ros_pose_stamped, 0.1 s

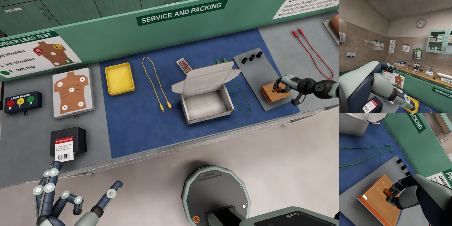R 560 -309 63, 0 -1 -100, 99 14 0, 7, tips 13 29 104, 20 49 105, 6 49 105, -8 36 47. L 362 401 497, 83 -36 -42, -50 -82 -29, 81, tips 13 11 103, 20 -89 104, 5 -89 105, -8 -33 56. Base. Camera 350 261 779, 29 -5 -95, -24 -97 -2
right_pose: {position: {x: 0.5597, y: -0.3089, z: 0.0625}, orientation: {x: 0.657, y: 0.754, z: -0.005, w: 0.005}}
right_gripper: {position: 0.0073}
right_thumb: {thumb_x: 0.0130, thumb_y: 0.0289, thumb_z: 0.1041}
right_index: {index_x: 0.0202, index_y: 0.0489, index_z: 0.1053}
right_middle: {middle_x: 0.0055, middle_y: 0.0489, middle_z: 0.1048}
right_ring: {ring_x: -0.0084, ring_y: 0.0358, ring_z: 0.0465}
left_pose: {position: {x: 0.3620, y: 0.4012, z: 0.4971}, orientation: {x: 0.786, y: -0.302, z: 0.540, w: 0.022}}
left_gripper: {position: 0.0806}
left_thumb: {thumb_x: 0.0126, thumb_y: 0.0106, thumb_z: 0.1032}
left_index: {index_x: 0.0197, index_y: -0.0889, index_z: 0.1043}
left_middle: {middle_x: 0.0055, middle_y: -0.0895, middle_z: 0.1053}
left_ring: {ring_x: -0.0084, ring_y: -0.0335, ring_z: 0.0558}
base: {forward: 0.0000, left: 0.0000, turn_left: 0.000}

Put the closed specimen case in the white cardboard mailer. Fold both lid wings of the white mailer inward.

right_pose: {position: {x: 0.5603, y: -0.3072, z: 0.0706}, orientation: {x: 0.657, y: 0.754, z: -0.005, w: 0.005}}
right_gripper: {position: 0.0000}
right_thumb: {thumb_x: 0.0145, thumb_y: 0.0423, thumb_z: 0.0997}
right_index: {index_x: 0.0190, index_y: 0.0427, index_z: 0.1032}
right_middle: {middle_x: 0.0050, middle_y: 0.0438, middle_z: 0.1025}
left_pose: {position: {x: 0.3658, y: 0.3985, z: 0.4905}, orientation: {x: 0.788, y: -0.318, z: 0.527, w: 0.023}}
left_thumb: {thumb_x: 0.0126, thumb_y: 0.0086, thumb_z: 0.1042}
left_index: {index_x: 0.0197, index_y: -0.0849, index_z: 0.1053}
left_middle: {middle_x: 0.0055, middle_y: -0.0874, middle_z: 0.1053}
left_ring: {ring_x: -0.0083, ring_y: -0.0335, ring_z: 0.0557}
base: {forward: 0.0000, left: -0.0001, turn_left: 0.000}
